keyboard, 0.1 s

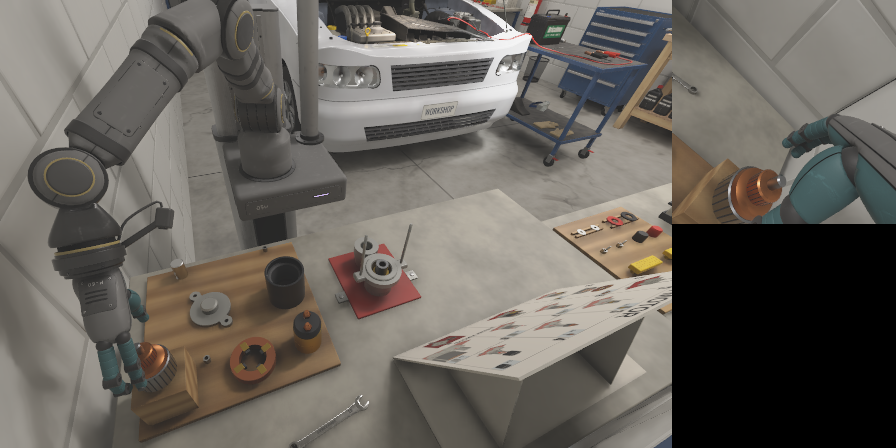R -236 394 191, 0 100 0, 33 0 -95, 81, tips 13 -8 104, 18 87 105, 3 86 105. Base. Camera 1379, 3 67 74, 100 -4 0

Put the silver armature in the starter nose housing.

> thumb 0 1 1 index 0 -1 1 middle 0 -1 1
